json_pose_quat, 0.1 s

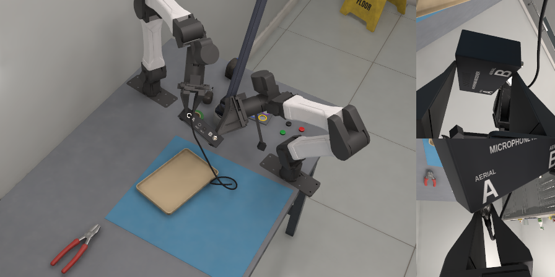R 248 22 226, 60 40 -69, -62 78 -9, 14. L 181 92 147, 81 -54 -21, 50 48 72, 74. Camera 1170 733 1395, -56 -38 -74, -62 79 6
{"right": {"position": [0.248, 0.022, 0.226], "rotation": [0.382, -0.320, 0.862, 0.088], "gripper": 0.014}, "left": {"position": [0.181, 0.092, 0.147], "rotation": [0.625, 0.506, 0.590, 0.075], "gripper": 0.074}}

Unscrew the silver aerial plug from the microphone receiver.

{"right": {"position": [0.248, 0.021, 0.227], "rotation": [0.326, -0.383, 0.829, 0.244], "gripper": 0.010}, "left": {"position": [0.181, 0.091, 0.147], "gripper": 0.069}}
